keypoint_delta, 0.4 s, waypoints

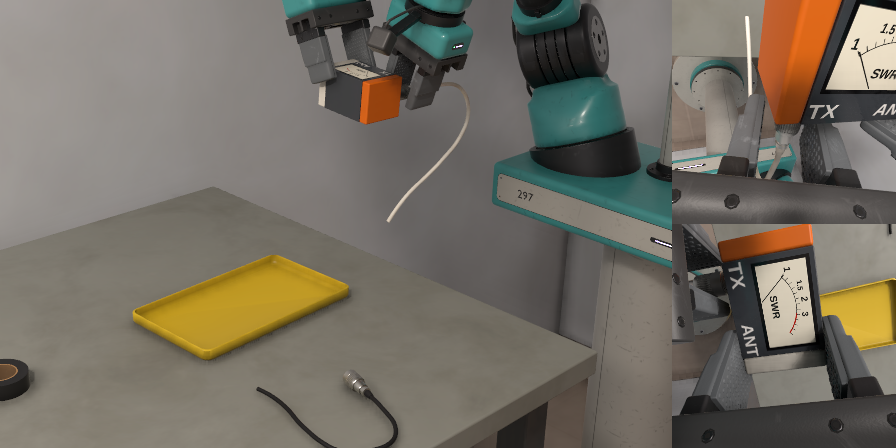R 11 344 1307, 25 92 -29, -73 -1 -68, 55. L 92 369 1306, -22 95 24, -64 -33 70, 30. Camera 659, 0 39 92, 100 -1 0

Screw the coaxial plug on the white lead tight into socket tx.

R484522518520479464534479478 L516510486473472528467490534
